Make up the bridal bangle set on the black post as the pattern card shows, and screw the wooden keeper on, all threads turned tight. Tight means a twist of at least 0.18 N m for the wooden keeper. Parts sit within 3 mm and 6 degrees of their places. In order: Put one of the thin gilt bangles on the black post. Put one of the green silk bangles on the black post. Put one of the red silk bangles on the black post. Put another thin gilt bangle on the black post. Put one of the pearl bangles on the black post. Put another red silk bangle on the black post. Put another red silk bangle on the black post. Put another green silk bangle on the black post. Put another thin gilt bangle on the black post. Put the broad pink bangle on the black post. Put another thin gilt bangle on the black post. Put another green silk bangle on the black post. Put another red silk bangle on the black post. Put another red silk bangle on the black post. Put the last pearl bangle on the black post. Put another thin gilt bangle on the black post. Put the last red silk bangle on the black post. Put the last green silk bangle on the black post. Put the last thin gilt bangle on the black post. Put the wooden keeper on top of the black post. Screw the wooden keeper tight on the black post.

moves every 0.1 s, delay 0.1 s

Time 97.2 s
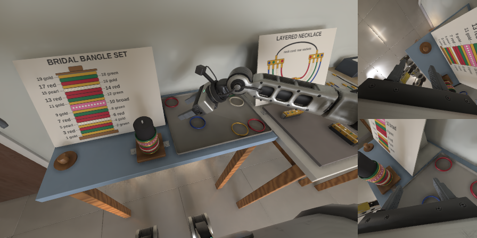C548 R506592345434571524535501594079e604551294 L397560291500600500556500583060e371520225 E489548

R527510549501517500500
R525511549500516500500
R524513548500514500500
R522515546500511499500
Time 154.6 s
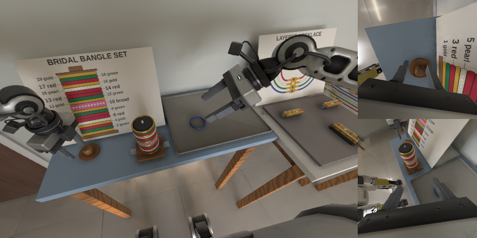C548 R519570321429571500500500600079e618539281 L413606308500600500511500599046e377524252 E489548

hold
hold
L507501504e504497508
L514503507500499500500e507496514
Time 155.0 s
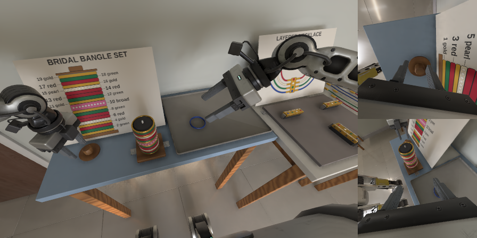C548 R519570321429571500500500600079e618539281 L414606308500600500511500599046e377524252 E489548

L512509507500498500500
L506515503500497500500
L502512501500497500500
L501507500
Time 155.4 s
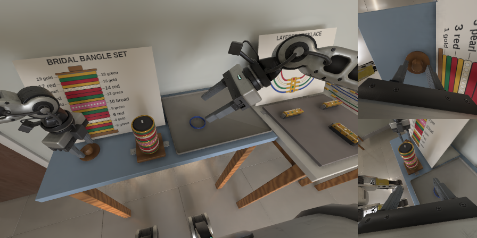C548 R519570321429571500500500600079e618538281 L418610310500600500508500600046e380524258 E489548

hold
hold
L500500500500500500469
hold
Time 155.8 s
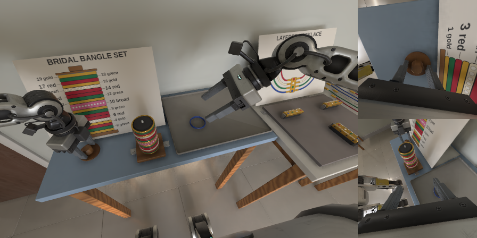C548 R519570321429571500500500600079e618538281 L419612310500600500507500600046e380525258 E489548

hold
hold
L500498500
L501490500
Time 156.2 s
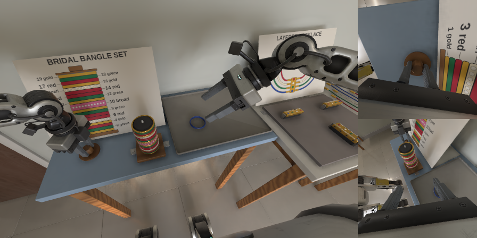C548 R519570321429571500500500600079e618538281 L419612310500600500507500600028e380525258 E489548

L502479500
L504467501500496500500
L507460501500492500500
L512458501500488500500
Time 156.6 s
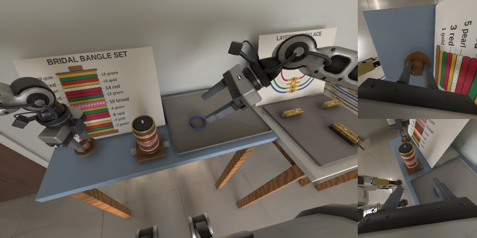C548 R519570321429571500500500600079e618538281 L420601311500600500503500600028e379522257 E489548

L516461501499484500500e505481503
L520466501499482500500e508481507
L522471502500482500500e509485509
L523475502500482500500e510486510
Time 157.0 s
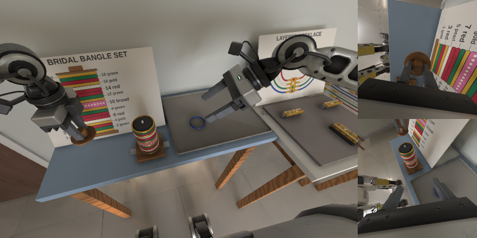C548 R519570321429571500500500600079e618539281 L428585311500600500479500598028e381514257 E489548

L525477502500482500500e512485512
L528480502500482500500e513486513
L530483502500482500500e516486515
L533486503500482500500e518487517
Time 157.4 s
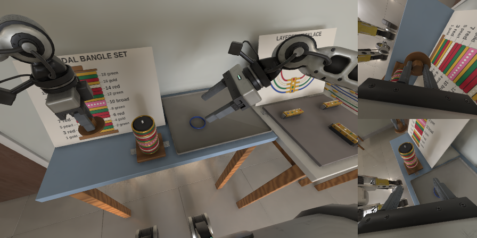C548 R519570321429571500500500600079e618538281 L439575312500600500453500588028e386508262 E489548

L536488503500482499500e522487519
L536492503500484499500
L534495503500487500500
L527498502500491500500
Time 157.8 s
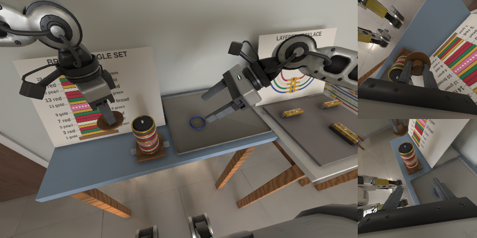C548 R519570321429571500500500600079e618538281 L454571313500600500433500574028e395503270 E489548

L518500501500495500500
L509500500
hold
L500500500
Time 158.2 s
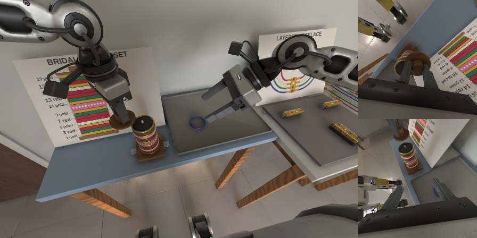C548 R519570321429571500500500600079e618538281 L461570313500600500428500569028e402501275 E489548

hold
L501500500
L511501501
L521501502
L525501503
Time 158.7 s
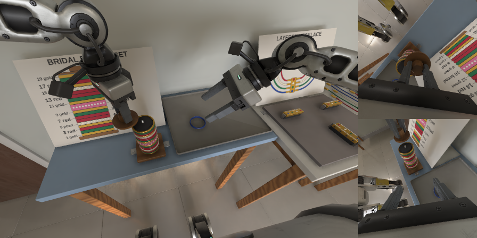C548 R519570321429571500500500600079e618538281 L464571314500600500428500570028e403501276 E489548

L523501502
L517502502
L511502501
L506502501
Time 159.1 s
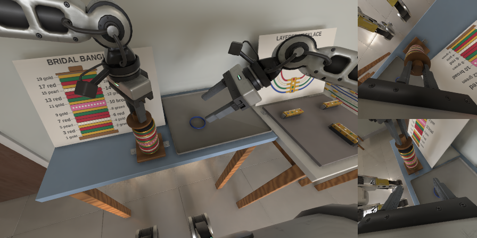C548 R519570321429571500500500600079e618538281 L473571314500600500428500570028e410501281 E489548

L502503501
L500504500
L500505500
L500504500
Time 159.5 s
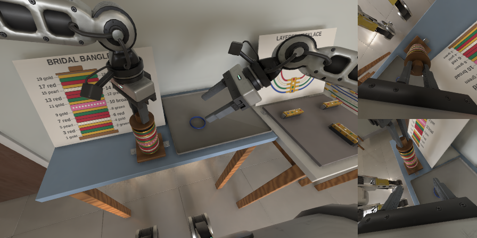C548 R519570321429571500500500600079e618538281 L474573315500600500428500570028e412501282 E489548

L500503500
L499503500
hold
L500501500
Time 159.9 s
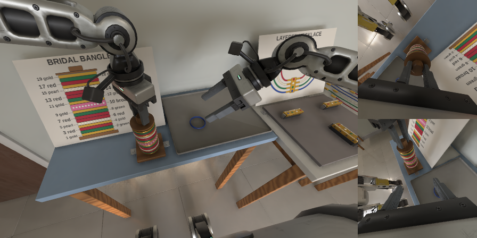C548 R519570321429571500500500600079e618538281 L474574314500600500428500570028e412502282 E489548

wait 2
L500501500500520500500e499501500
L500501500500541500500
L500501500500549500500
L500501500500549500500
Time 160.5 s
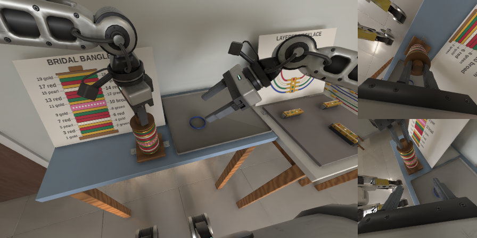C548 R519570321429571500500500600079e618538281 L474574314500600500451500587028e411503282 E489548

L500501500500550500500
L500501501500550499500e497507501
L500501501500549499500
L500501501500549500500
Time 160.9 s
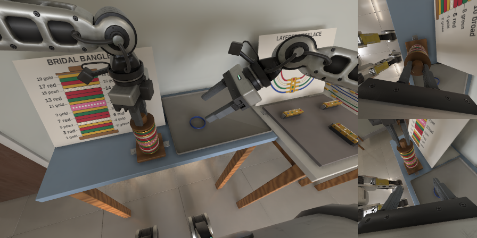C548 R519570321429571500500500600079e618539281 L474574314500600500523500597028e410507283 E489548

L500501501500550500500
L500501501500550500500
L500501501500549500500e499505501
L500501501500549500500
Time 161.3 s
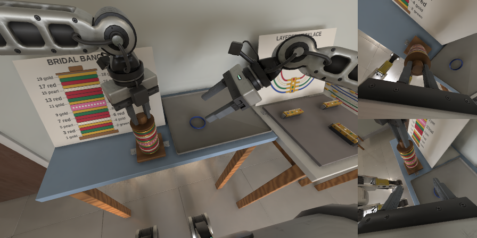C548 R519570321429571500500500600079e618538281 L474574314500600500583500556028e409511284 E489548

L500501501500549500500
L500501501500549500500
L500501501500550500500
L500501501500550500500e499505501
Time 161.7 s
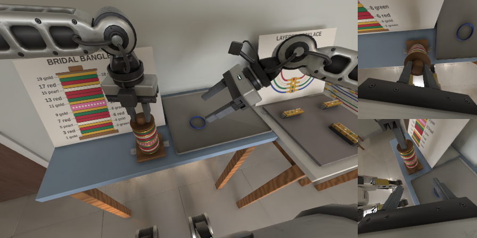C548 R519570321429571500500500600079e618538281 L474574314500600500599500487028e408513284 E489548

L500501501500549500500
L500501501500546500512
L500501501500529500500
L500501500500510500500
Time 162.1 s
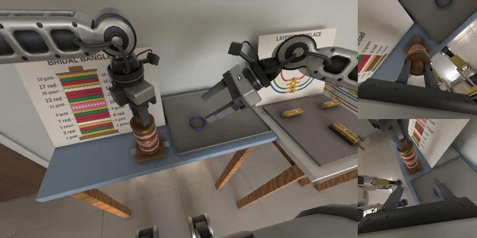C548 R519570321429571500500500600079e618539281 L474575315500600500565500424041e408516285 E489548

hold
hold
hold
L500500500500477500500
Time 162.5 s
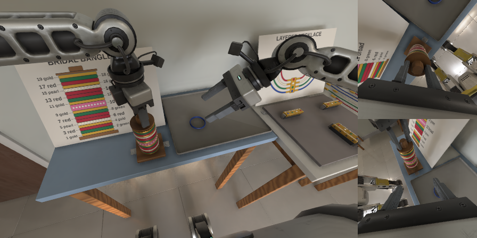C548 R519570321429571500500500600079e618539281 L474575314500600500558500419040e408517285 E489548

L500500500500455500500e502492499
L500500500500447500500
L500499500500446500500
L500500500500445500500
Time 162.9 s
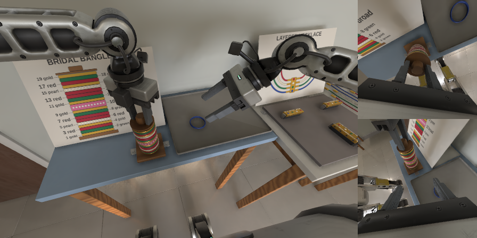C548 R519570321429571500500500600079e618538281 L473575314500600500595500468040e408514285 E489548

L500500500500445500500e501491498
L501500500500446500500
L501500500500446500500
L500500500500445500500
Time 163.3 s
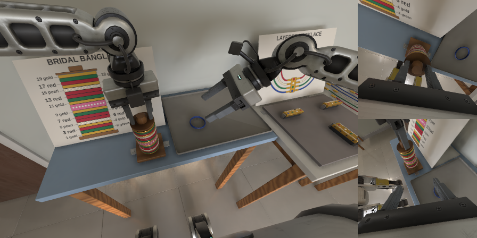C548 R519570321429571500500500600079e618538281 L474574315500600500588500547040e409511284 E489548

L500500500500445500500
L500500500501446500500e502491498
L500500500501446500500
L500499500500446500500e502489497
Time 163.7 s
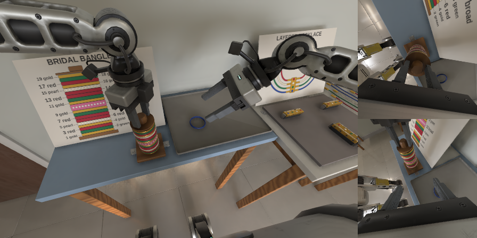C548 R519570321429571500500500600079e618538281 L474575315500600500526500597040e410508283 E489548

L500500500500445500500
L500500500500445500500
L500500499500446499500e503489497
L500500500500446500500
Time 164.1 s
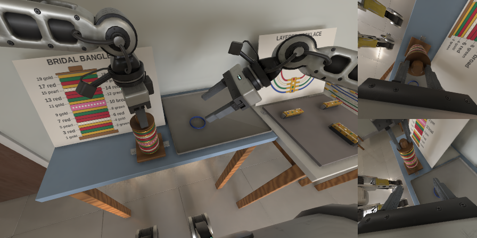C548 R519570321429571500500500600079e618538281 L474575314500600500447500585040e411504283 E489548

L500500500500446500500
L500500501500446500500
L500500500500445500500
L500500500500445500500e507486496
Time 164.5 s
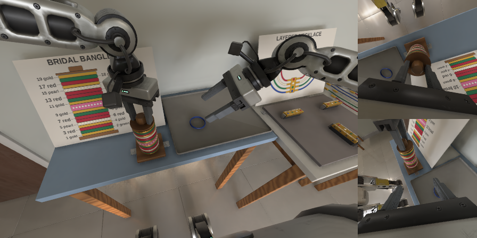C548 R519570321429571500500500600079e618539281 L474575315500600500402500520040e413500281 E489548

L500500500500446500500
L500500500500446500500
L500500500500446500500
L500500500500446500500
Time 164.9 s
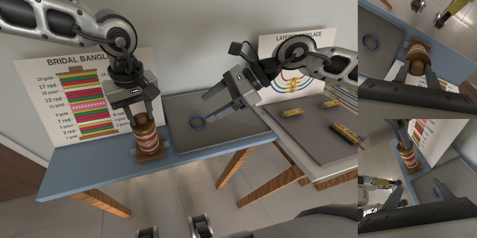C548 R519570321429571500500500600079e618539281 L474575315501600500418500442040e416494280 E489548

L500500500500445500500e512484494
L500500500500445500500
L500499500500449500500
L499499500499468500500
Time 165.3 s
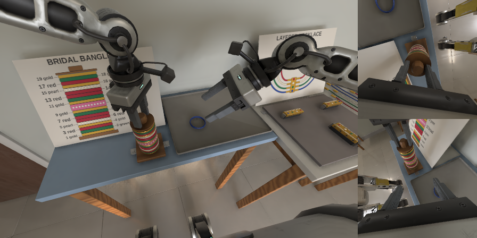C548 R519570321429571500500500600079e618538281 L474575315500600501485501401040e420488277 E489548

L500500500
hold
L500500500500500500475
hold
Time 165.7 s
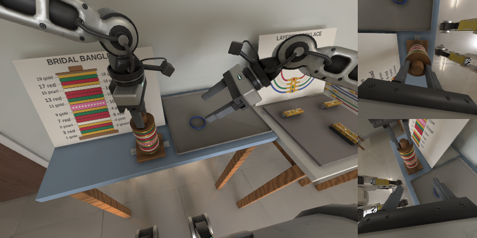C548 R519570321429571500500500600079e618538281 L474575315500600500504500400040e422486277 E489548

hold
hold
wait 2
L500500500501522500500
L500500500501545500500
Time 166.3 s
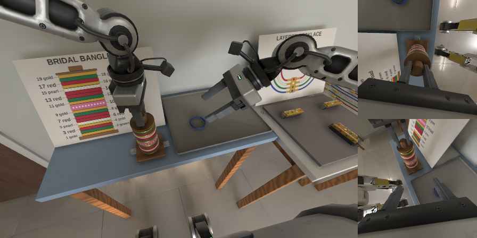C548 R519570321429571500500500600079e618538281 L474574314500600500501500400028e422486277 E489548

L500500501500553500500
L500500501500553500500
L500500501500553500500
L500500501500553500500
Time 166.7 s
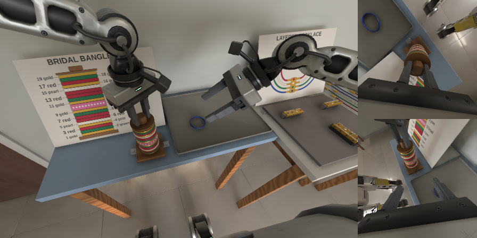C548 R519570321429571500500500600079e618538281 L474575314500600500430500429028e417491279 E489548

L500500501500553500500e493510503
L500500501500553499500
L500500501500553499500
L500500501500553500500
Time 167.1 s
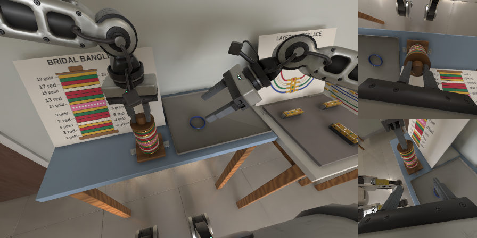C548 R519570321429571500500500600079e618538281 L473575314500600500400500500028e414497281 E489548

L500500501501553500500
L500500501500553499500e495509502
L500500501500553499500
L500500501500553500500
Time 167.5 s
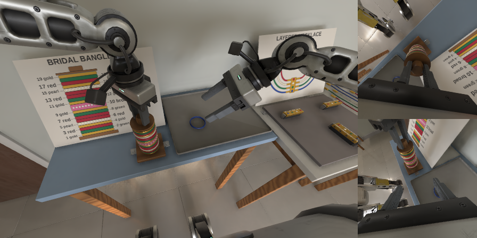C548 R519570321429571500500500600079e618538281 L473575314500600500430500571028e412502282 E489548

L501500501500553500500
L501500501500553499500
L501500501500553499500e497507501
L501500501500553500500
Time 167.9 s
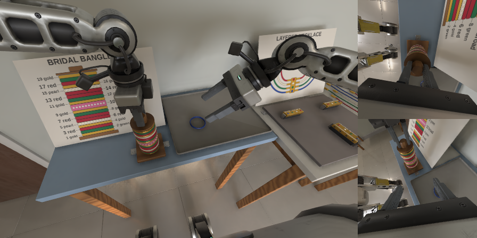C548 R519570321429571500500500600079e618539281 L473575314500600500501500600028e410507283 E489548

L501500500500553500500
L501500500500553499500
L501500500500553500500
L500500500500553500500e499505501
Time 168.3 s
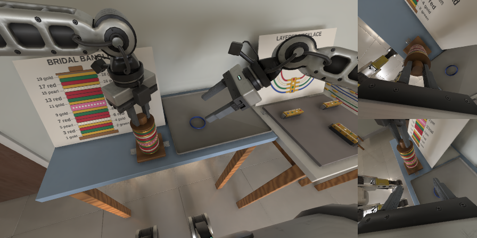C548 R519570321429571500500500600079e618538281 L473575314500600500572500570028e409510284 E489548

L500500500500553500500
L500500500500553500500
L500500500500553500500
L500500500500553500500
